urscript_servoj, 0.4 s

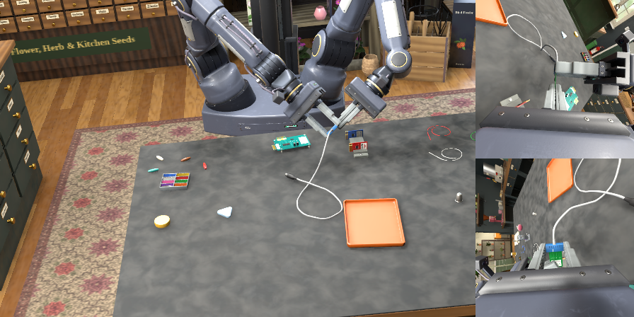R joints -29 41 11 103 9 -1 30, 480 183 110, 43 69 -58, 4 -65 -76, 35. L joints 14 13 -12 116 55 53 98, 445 208 99, 42 -72 -55, -43 -69 58, 0. Torso joints 449. Camera 2038 174 1041, -83 -13 -54, -9 99 -10
servoj([-0.5026, 0.7088, 0.2002, 1.7903, 0.1570, -0.0117, 0.5317]) # right
rq_move(175) # right
servoj([0.2368, 0.2337, -0.2104, 2.0320, 0.9604, 0.9278, 1.7127]) # left
rq_move(254) # left
set_torso([0.449])

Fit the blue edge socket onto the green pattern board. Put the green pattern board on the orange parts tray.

servoj([-0.4922, 0.6600, 0.2064, 1.8318, 0.1601, -0.0053, 0.5334]) # right
rq_move(131) # right
servoj([0.2359, 0.2396, -0.2101, 2.0218, 0.9589, 0.9298, 1.7174]) # left
rq_move(255) # left
